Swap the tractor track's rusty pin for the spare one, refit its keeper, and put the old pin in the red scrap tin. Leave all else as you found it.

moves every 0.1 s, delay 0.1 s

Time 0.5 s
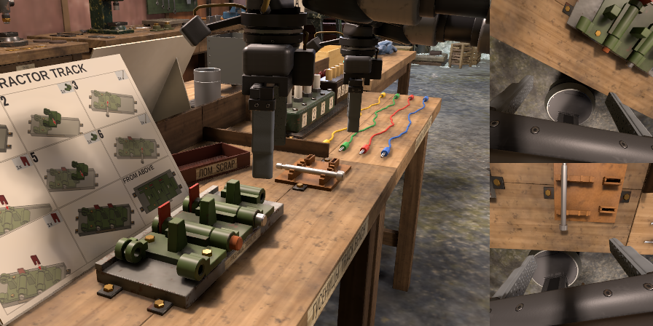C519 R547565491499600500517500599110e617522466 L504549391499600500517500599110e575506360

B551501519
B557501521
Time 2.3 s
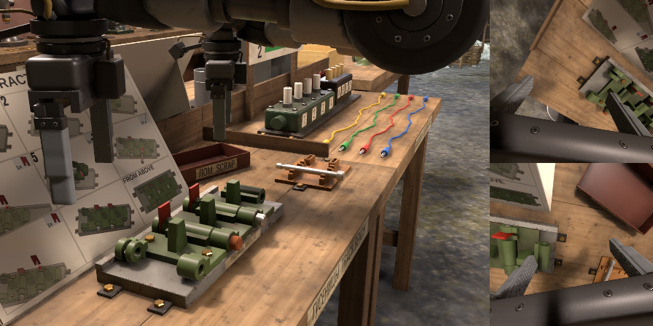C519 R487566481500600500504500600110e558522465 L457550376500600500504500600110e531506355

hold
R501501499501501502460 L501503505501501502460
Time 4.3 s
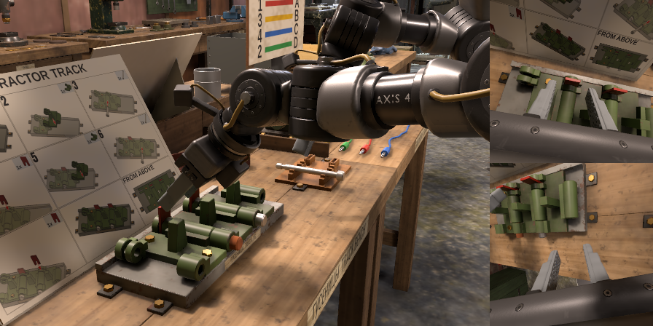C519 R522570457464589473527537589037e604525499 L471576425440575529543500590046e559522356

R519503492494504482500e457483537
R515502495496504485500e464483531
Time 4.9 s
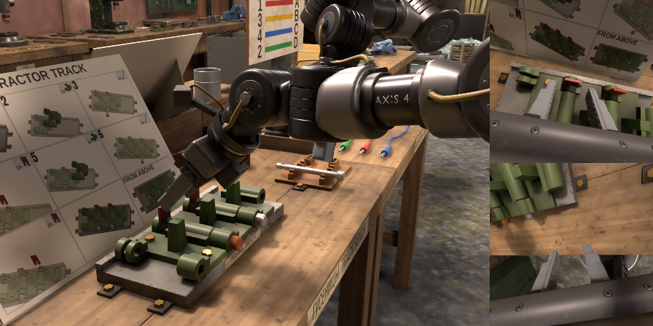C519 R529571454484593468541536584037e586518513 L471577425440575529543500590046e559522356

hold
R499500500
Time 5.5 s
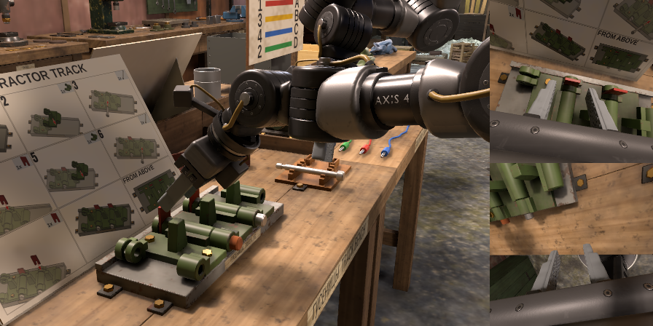C519 R529571454485593468541536584037e586517513 L471577425440575529543500590046e559522356

L490511505e485492503
L489515505e481491505
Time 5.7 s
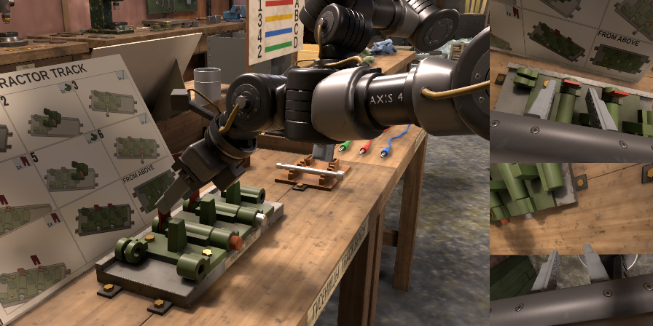C519 R529571454484593468541536584037e586517513 L470579426440574529543500590046e557522357

L489513505e483491506
L492509504500501500500e487493506
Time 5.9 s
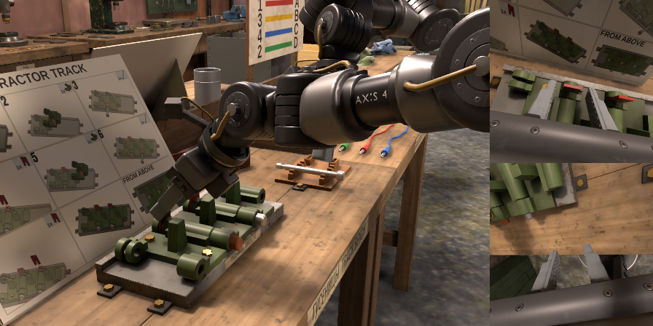C519 R529571454485593468541536584037e586517513 L467582427440574529543500590046e554520358

L496505502e493495503
hold
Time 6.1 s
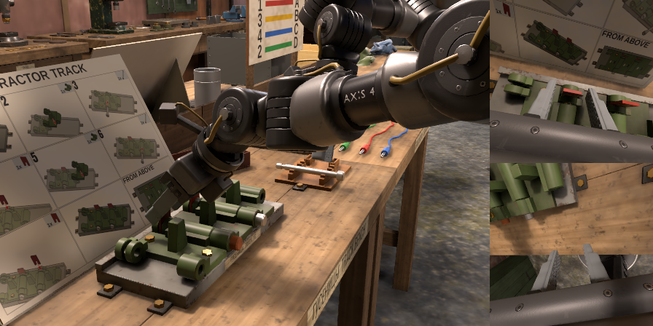C519 R529571454485593468541536584037e586517513 L466583428440574529544500590046e551518359

hold
hold
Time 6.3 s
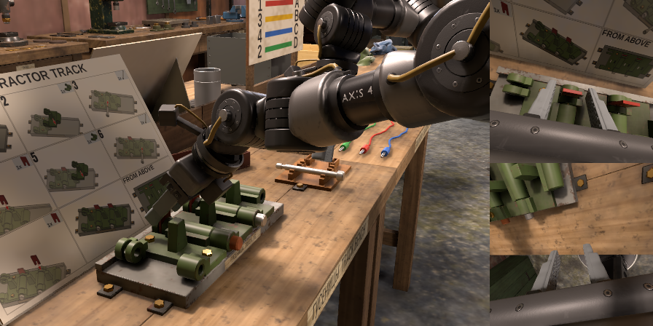C519 R529571454484593468541536584037e586517513 L466584428440574530544500590046e550518359

hold
L500500500500500500464
hold
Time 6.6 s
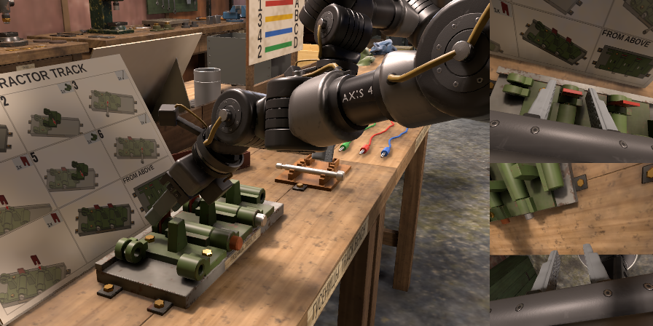C519 R529571454484593468541536584037e586517513 L466584428440574530544500590046e550518359

hold
hold
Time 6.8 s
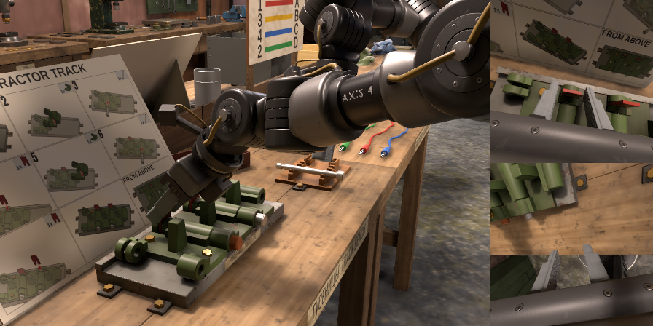C519 R529571454484593468541536584037e586517513 L466584428440574530544500590031e550518359

hold
hold
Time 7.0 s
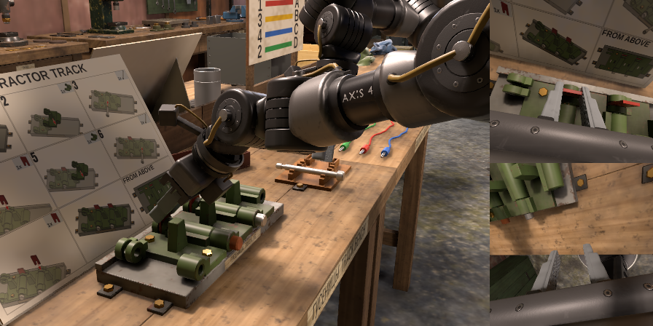C519 R529571454484593468541536584037e586517513 L466584428440574530544500590025e550518359

L500496500
L500489500
R497500497 L500481499
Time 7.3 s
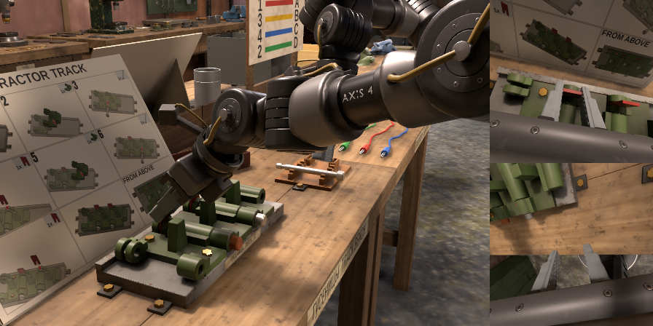C519 R529571454484593468541536584037e586517513 L466583428440574530544500590025e550518359

R493501491e488498500 L500473499
R485503480e474496499 L498468493
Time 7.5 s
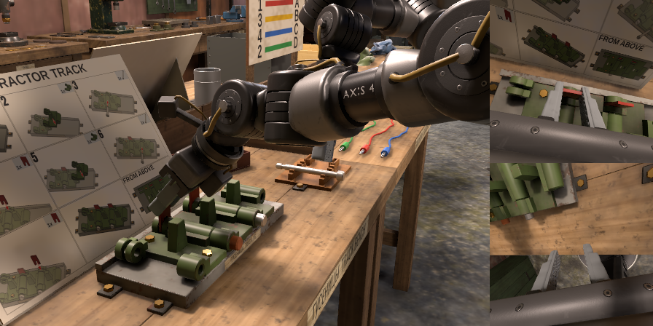C519 R529571453484593468541536584037e585517513 L466580428440574530544500590025e551518358

R475505470e461495494 L496464483
R468507462e451494487 L493471468
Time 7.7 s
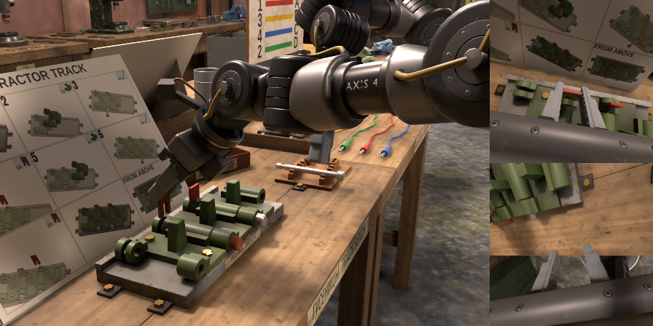C519 R527572450484593468541536584037e581517513 L466573427440574530544500590025e551519355

R465507458e452495478 L490484455
R464507457e460500468 L489496448
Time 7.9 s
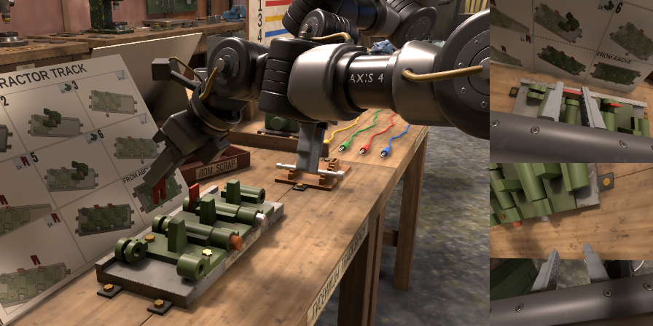C519 R520573442485593468541536584037e571516510 L465567422440574530544500590025e551520349

R464506456e466503461 L489501445
R466508458 L489501446
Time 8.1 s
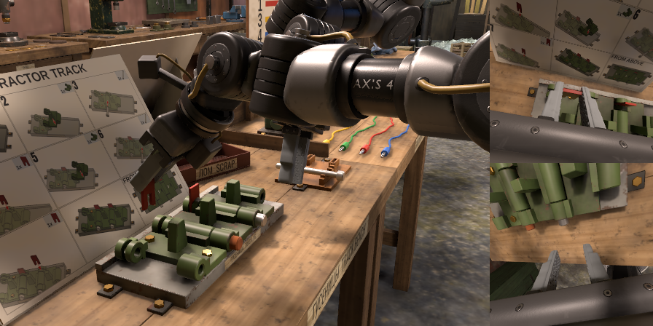C519 R513575434485594468541535584037e562515504 L463566411440574530544500590025e553522342

R468511460 L490501448
R473513467 L491501456
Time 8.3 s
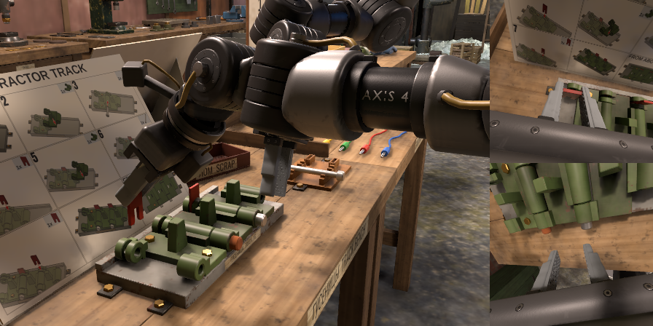C519 R506577425485594468541535584037e556516495 L461566400440574530544500590025e555523336

R484515478 L493501468
R492512490 L497501482
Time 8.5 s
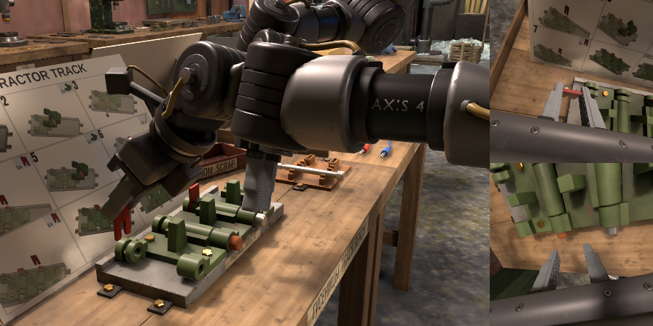C519 R500579418485594468541535584037e552516488 L459566391440574530544500590025e556523331

R498506497 L499500493
L500499499
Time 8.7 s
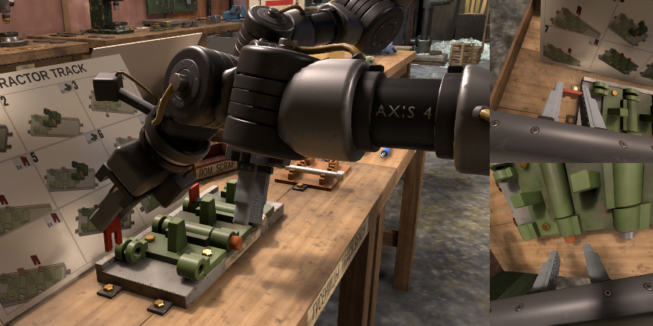C519 R498582415485594468541535584037e551516485 L458566386440574530544499590025e556523329

hold
hold
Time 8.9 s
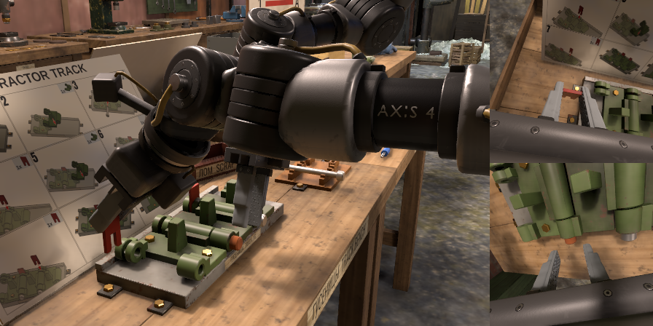C519 R498582415485593468541535584037e551516485 L458566386440574530544500590025e556523328

R499505499
R498510498
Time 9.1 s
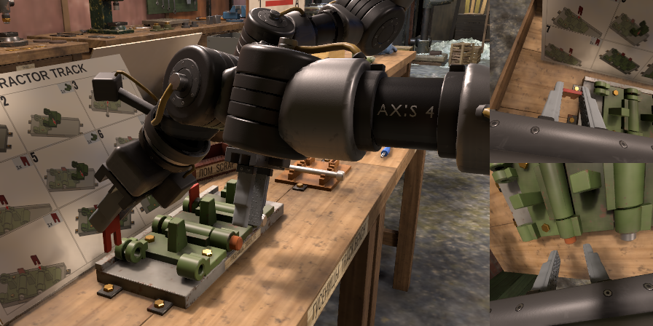C519 R498582415484593468541536584037e551516485 L458566386440574530544500590025e556523328

R497515496
R495517496
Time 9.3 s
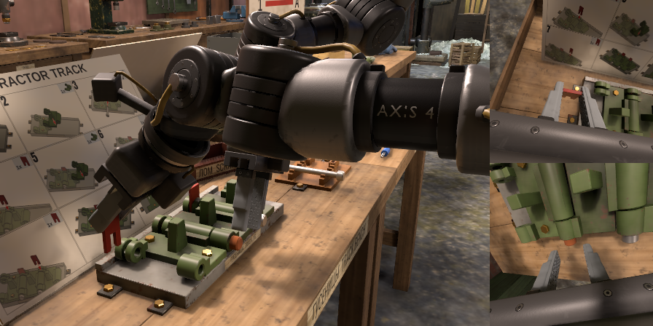C519 R498584414485593468541536584037e551516484 L458566386440574530544500590025e556523328

R495516496
R495512497
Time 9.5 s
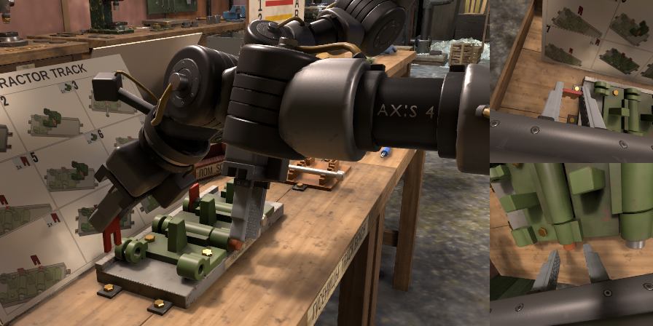C519 R497588413485593468541536584037e550516483 L458566386440574530544500590025e556523328

hold
R499502499
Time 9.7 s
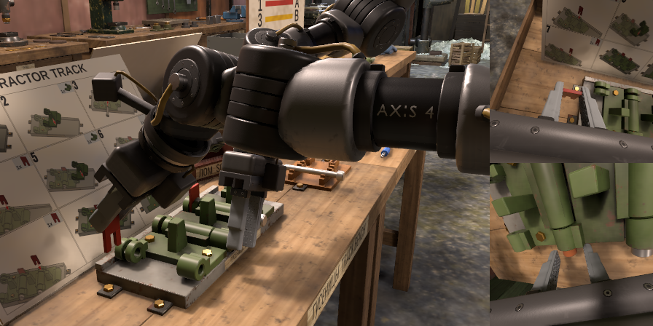C519 R496591413485594468541535584037e550516481 L458566386440574530544500590025e556523328

R500500500
hold
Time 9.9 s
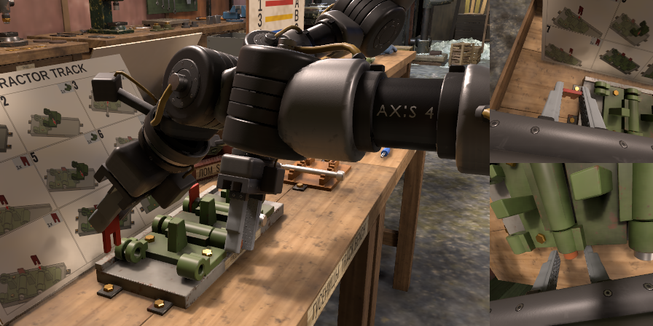C519 R495591413485593468541535584037e550516481 L458566386440574530544500590025e556523328

hold
R500500500500500500464
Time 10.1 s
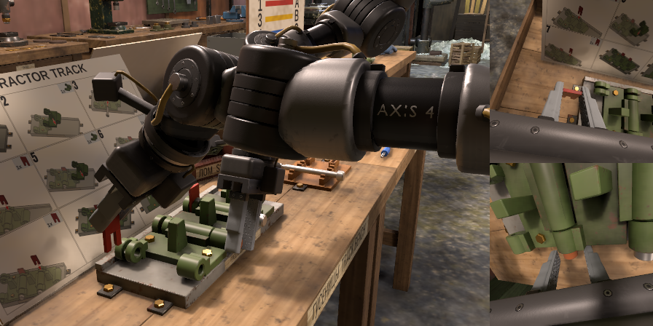C519 R495591413485593468541536584037e550516481 L458566386440574530544500590025e556523328

hold
hold
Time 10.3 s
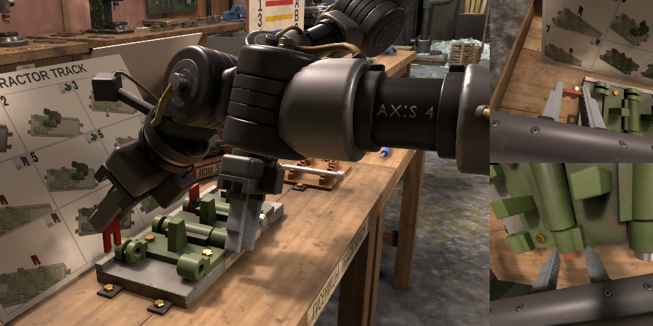C519 R495591413485593468541536584036e550516481 L458566386440574530544500590025e556523328

hold
hold
